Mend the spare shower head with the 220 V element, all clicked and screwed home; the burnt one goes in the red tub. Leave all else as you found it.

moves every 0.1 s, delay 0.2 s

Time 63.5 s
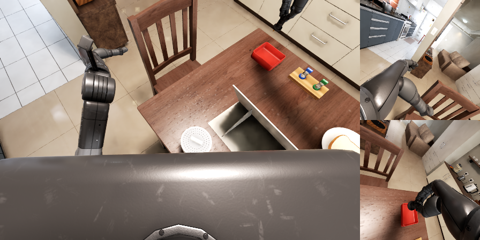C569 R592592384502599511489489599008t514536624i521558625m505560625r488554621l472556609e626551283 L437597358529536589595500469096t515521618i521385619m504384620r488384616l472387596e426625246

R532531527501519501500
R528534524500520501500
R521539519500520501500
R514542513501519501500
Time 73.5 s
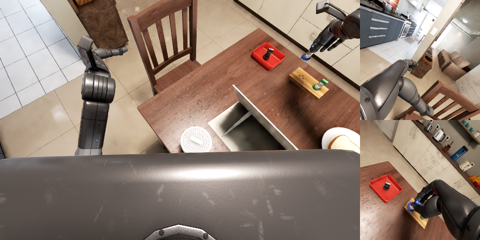C569 R624608368502600506556494583007t515534624i521556626m503557626r487550622l472552609e632553269 L437598358529536589595500469096t515521618i521385619m504384620r488384616l472387596e426625246

R452474493502487500500
R453474493502487499500
R452474494502486499500
R452474494502487499500e497495510
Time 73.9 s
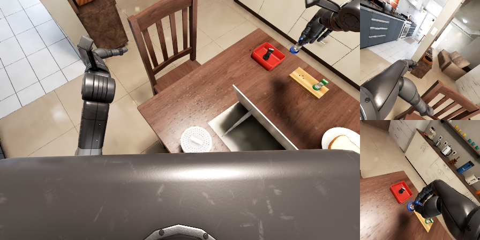C569 R605597365502599510539490591007t515534624i521556625m504557626r487550621l472552609e632552268 L437598358529536589595500469096t515521618i521385619m504384620r488384616l472387596e426625246

R453474494502487499500
R453474494502487499500
R452474494502487499500
R453474494502487499500
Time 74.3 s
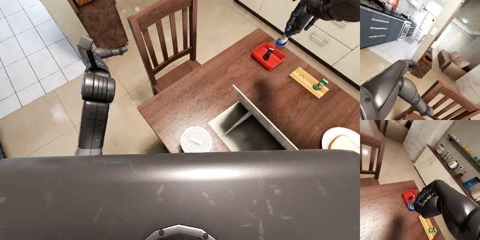C569 R585586363502599514521486597007t515534624i521556625m504557626r487550622l472552609e631550272 L437597358529536589595500469096t515521618i521385619m504384620r488384616l472387596e426625246

R453474494502487499500
R453474494502487499500
R452473493502487499500e485492526
R454475493502487499500e484489525
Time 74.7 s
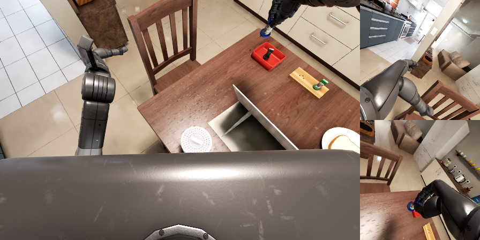C569 R565576360500598517502483598007t515534624i521556625m504557626r487550622l472552609e628549280 L437597358529536589595500469096t515521618i521385619m504384620r488384616l472387596e426625246

R457477494502488500500
R463480495501490500500
R477487497501494500500
hold
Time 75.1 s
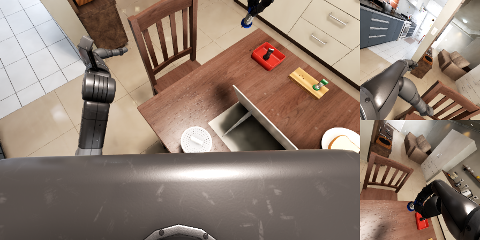C569 R547566358498598520484480597007t515534624i521556625m504557626r487550622l472552609e621546291 L438598358529536589595500469096t515521618i521385619m504384620r488384616l472387596e426625246

R500499500500499500500
hold
hold
R499499499
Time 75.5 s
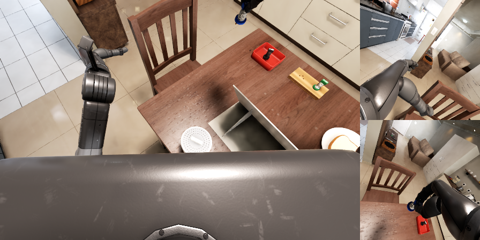C569 R543564357498598520480480596007t515534624i521556625m504557626r487550622l472552609e619545294 L438598358529536589595500469096t515521618i521385619m504384620r488384616l472387596e426625246

hold
B499500498
B495501492
B490503482
B485504472
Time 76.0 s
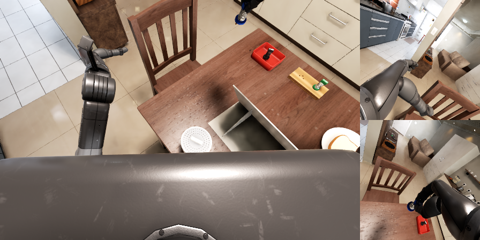C569 R543564357498598520480480596007t515534624i521556625m504557626r487550622l472552609e619545294 L438598358529536589595500469096t515521618i521385619m504384620r488384616l472387596e426625245

B481505464
B476507455
B472508447
B468509440
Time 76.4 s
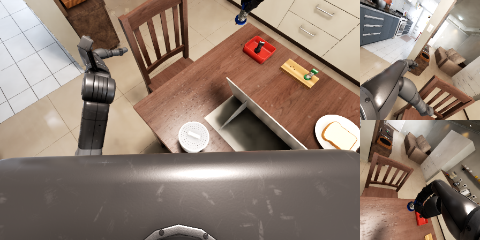C569 R543564357498598520480480596007t515534624i521556625m504557626r487550622l472552609e619545294 L437598358529536589595500469096t515521618i521385619m504384620r488384616l472387596e426625245

Rt502515495m500492496 B465510434
B461512428
B460513424
B458513422
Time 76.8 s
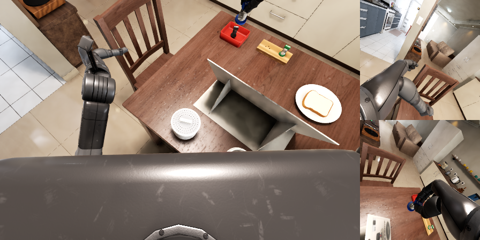C569 R543564357498598520480480596007t515534624i521556625m504557626r487550622l472552609e618545294 L437598358529536589595500469096t515521618i521385619m504384620r488384616l472387596e426625245

B457514418
B457514418
B457514418
B456513418
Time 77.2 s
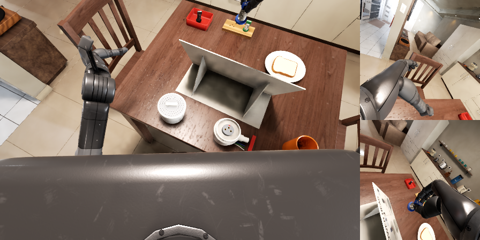C569 R543564357498598520480480596007t515534624i521556625m503557626r487550622l472552609e618545294 L437598358529536589595500469096t515521618i521385619m504384620r488384616l472387596e426625245

B459513422
B460512425
B463511430
R498500502 B465510435
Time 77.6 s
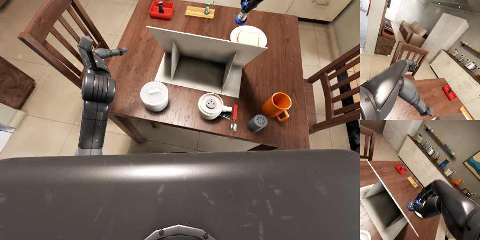C568 R543564357498598520480480596007t515534624i521556625m503557626r487550622l472552609e618545295 L437598359529536589595501469096t515521618i521385619m504384620r488384616l472387596e426625246

B469510441
B473508449
B477507456
B481505464
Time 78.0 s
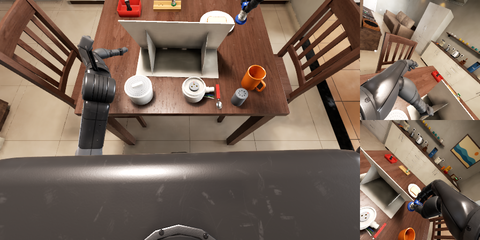C568 R543564357498598521480479596007t515534624i521556625m503557626r487550622l472552609e619545295 L437597359529536589595501469096t515521618i521385619m504384620r488384616l472387596e426625246

B486504474
B491502483
hold
hold
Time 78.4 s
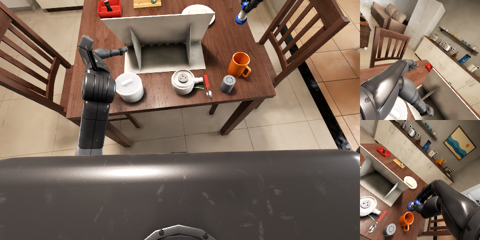C568 R543564357498598521480479596007t515534624i521556625m503557626r487550622l472552609e619545295 L438597359529535589595500469096t515521618i521385619m504384620r488384616l472387596e426625246

hold
hold
hold
hold
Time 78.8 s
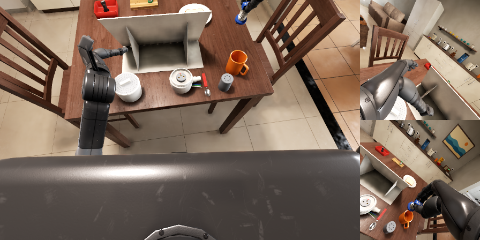C569 R543564357498598520480480596007t515534624i521556625m503557626r487550622l472552609e619545294 L437598358529536589595500469096t515521618i521385619m504384620r488384616l472387596e426625245

R488509500499500500500 L512509497499505501500
R476521502497500500500 L526519496497510502500
R467530503496500500500 L535526495496513502500e495500488
R464532504496501500500 L537528495497515502500e493499489
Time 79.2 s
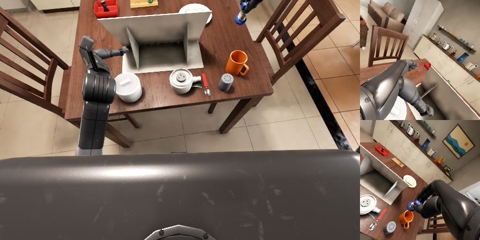C568 R541565358498598520480480596007t515534624i521556625m503557626r487550622l472552609e618546296 L439599358531536588594501466096t515521618i521385619m504384620r488384616l472387596e426625245

R462534504495501500500 L540530494496516503500e493498491
R463534503495500500500 L540530494496516503500e494498495
R462534503496500500500 L541529494496516503500e494498498
R463534503496500500500 L540529494496516502500e495499502
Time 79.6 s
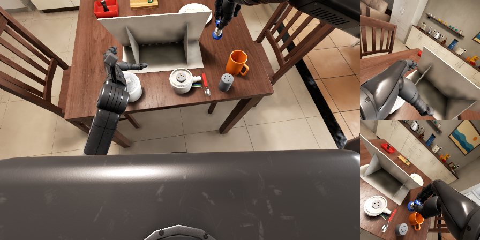C569 R527579359498599513481487597007t515534624i521556625m503557626r487550622l472552609e607551306 L456611356547542577585502448096t515521618i521385619m504384620r488384616l472387596e424624240

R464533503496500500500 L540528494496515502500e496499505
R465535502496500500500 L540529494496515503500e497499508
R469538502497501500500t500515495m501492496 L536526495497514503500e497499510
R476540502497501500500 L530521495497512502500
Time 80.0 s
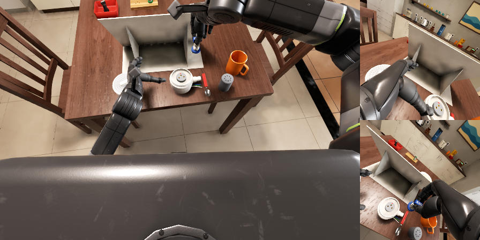C569 R511594360498600506480493598007t515534624i521556625m503557626r487550621l472552609e594558314 L474624353561549562571501429096t515521618i521385619m504384620r488384616l472387596e423624241

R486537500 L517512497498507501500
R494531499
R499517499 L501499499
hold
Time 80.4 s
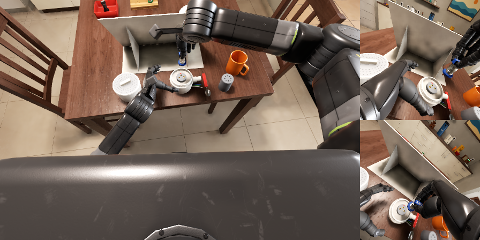C569 R501611360499600502481498598007t515534624i521556625m504557626r487550621l472552609e584566316 L487634350569553550558500419096t515521618i521385619m504384620r488384616l472387596e423624244

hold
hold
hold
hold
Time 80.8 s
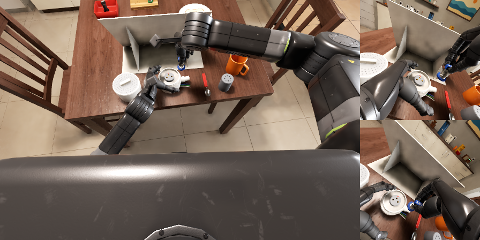C569 R501615361498600502481498598007t515534624i521556625m504557626r487550621l472552609e583569316 L487634350569553549558500419096t515521618i521385619m504384620r488384616l472387596e422624244

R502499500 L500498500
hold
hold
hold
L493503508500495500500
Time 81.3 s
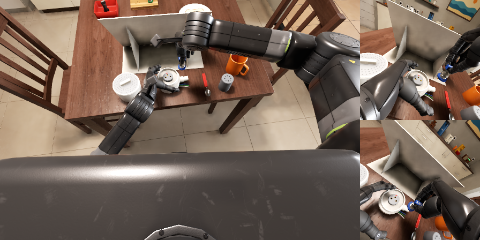C569 R501615361498600502481498598007t515534624i521556625m504557626r487550621l472552609e584569315 L487634351569553549558500419096t515521618i521385619m504384620r488384616l472387596e423624244

L487508517500491500500
L490515519500492500500
L496521516500495500500e512502506
L503525511e506501508
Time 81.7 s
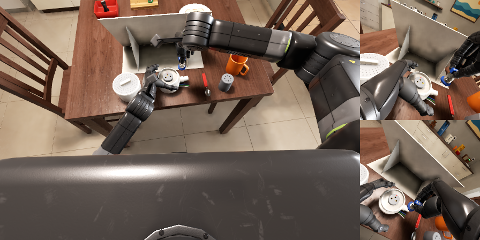C569 R501615361498600502481498598007t515534624i521556625m504557626r487550621l472552609e584569316 L484635354566553554563500423096t515521618i521385619m504384620r488384616l472387596e426624245

L507525509e504500509
L509521508e508500509
L509516507e511501506
L506509504
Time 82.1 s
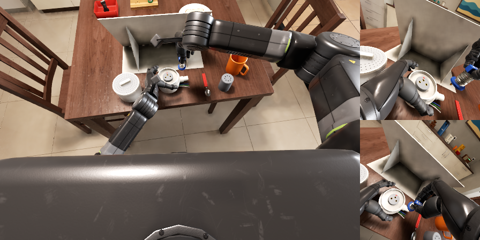C569 R501615361498600502481498598007t515534624i521556625m504557626r487550622l472552609e584569315 L485645360563553556566500425096t515521618i521385619m504384620r488384616l472387596e429625248

hold
hold
hold
hold
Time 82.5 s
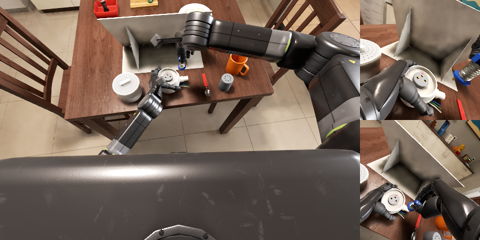C569 R501615361498600502481498598007t515534624i521556625m504557626r487550621l472552609e584569315 L487650362563553556567500425096t515521618i521385619m504384620r488384616l472387596e432625250

hold
L500499499t500495503i500507504m500506504r500505503l500505504
Lt500490505i500512506m500512505r500511505l500510507
Lt500490505i500514505m500513504r500512505l500510507
Lt501500500i500502501m500513502r500511503l501509506
Lt500494502i499503502m500498500r500504501l500503502
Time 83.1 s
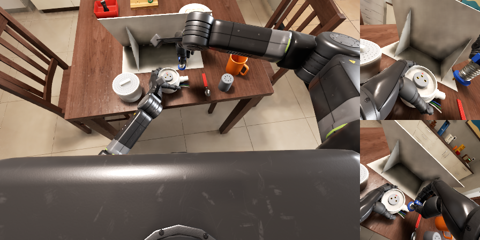C569 R501615361498600502481498598007t515534624i521556625m504557626r487550621l472552609e584569315 L487650362563553556567500425096t515519620i521389622m504389623r488389619l472392600e432625250

Lt500487504i499504502m500498500
Lt500481505i499510503m500499500r500499500
Lt499483504i499513504m500503500
Lt498486503i499512504r500504501
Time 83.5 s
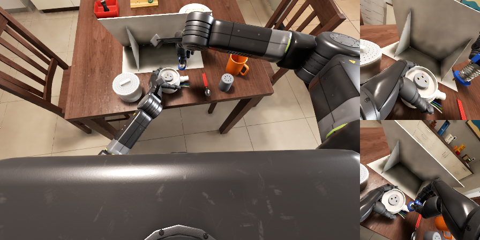C569 R501615361498600502481498598007t515534624i521556625m504557626r487550622l472552609e584569315 L487650362563553556567500425096t515518621i522389622m504394625r488397621l472399604e432625250

Lm500504501r500506501
Lt496490502
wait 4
Lt495489502i499512504r501506501
R499501499 L502501499
R498503498500499500500 L507501496t493490501e502500500
R497504496500498500500 L512501493e503500500
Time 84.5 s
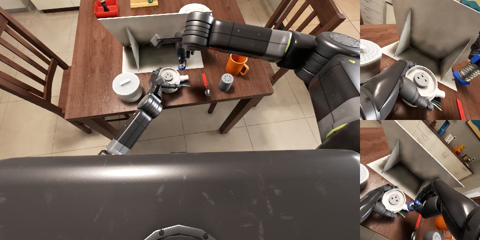C569 R501615361498600502481498598007t515534624i521556625m504557626r487550621l472552609e584569316 L487650362564553556566499425096t517513622i522390622m504393625r487396621l472399604e432625250

R497504496 L514501492e504501499
R497504496500498500500 L514501492e506501498
R497504496 L514501492e509502496
R497504496500499500500 L515501492e511502495
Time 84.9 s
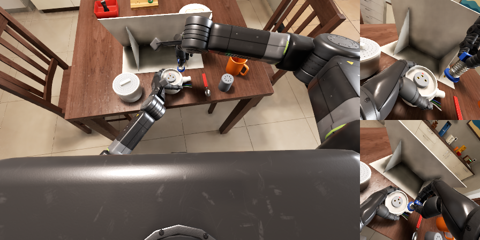C569 R500617360498600502480498598007t515534624i521556625m504557626r487550622l472552609e583570315 L491650360563553556567500425096t516511623i522390622m504393625r487396621l472399604e433625250

R496505495500499500500 L514501492t493493501m501505501r501507502
R496504496500498500500 L511502493
R497504496 L506503496
R498503497500499500500e501499500 L502504498
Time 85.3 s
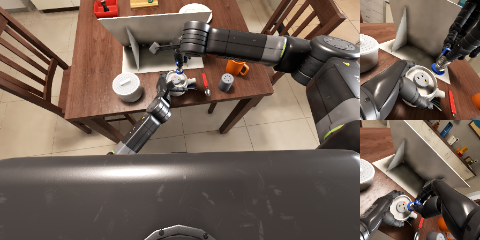C569 R499619358498600502478498598007t515534624i521556625m504557626r487550622l472552609e583571315 L496649358563553556567500425096t516511623i522390622m504393625r487396621l472399604e436626248

hold
hold
hold
R499503500500499500500
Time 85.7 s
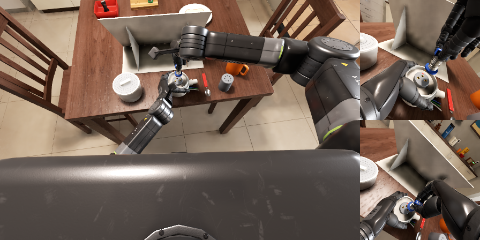C569 R498621357498600502476498597007t515534624i521556625m504557626r487550621l472552609e582571315 L498650357564553556566499425096t516513622i522390622m505393625r488396622l472399604e437626248

R497508500
R497510499499499500500
R498509499499499500500
R499509499
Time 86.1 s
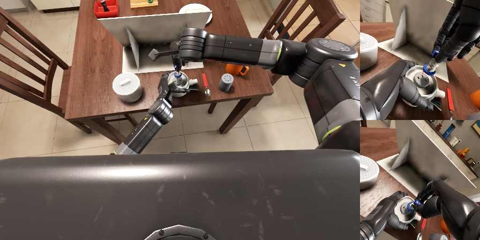C568 R497623357498600502475498597007t515534624i521556625m504557626r487550621l472552609e582572315 L498650357564553556566499425096t516513622i522390622m505393625r488396622l472399604e437626248

R500508499
R500504500
Li499513504m501506501r502506501
hold
